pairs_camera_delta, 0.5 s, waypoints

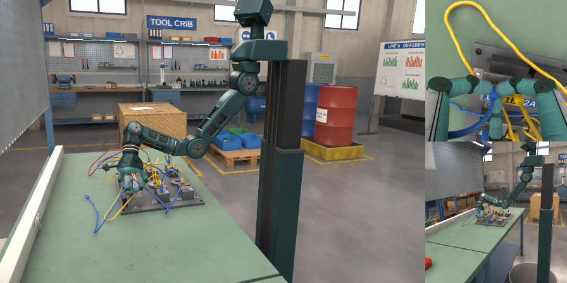R -312 200 1252, -1 97 24, -1 -24 97, 7, tips 0 -14 136, 8 4 136, -11 6 136. Base. Camera 1414, 2 -97 -24

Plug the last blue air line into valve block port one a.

position x=+0 y=+0 z=+0 rotation rx=+0.2 ry=-0.3 rz=+0.2 grip=+21 thumb thumb_x=+0 thumb_y=-8 thumb_z=+1 index index_x=+12 index_y=+7 index_z=+0 middle middle_x=-9 middle_y=+5 middle_z=+1 | base forward=+0 left=+0 turn_left=+0.0
